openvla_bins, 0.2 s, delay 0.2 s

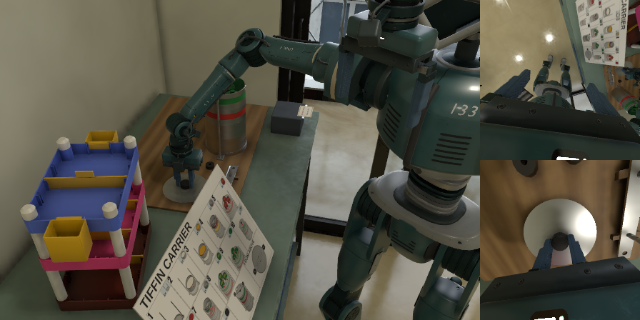R -169 70 1383, 1 79 61, 98 12 -16, 31. L 201 -85 663, 1 80 60, -67 -44 60, 110. Base. Camera 916, -1 -80 -60

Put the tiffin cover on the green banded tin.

128 111 119 128 128 128 0 128 128 128 128 128 128 255 128 128 128
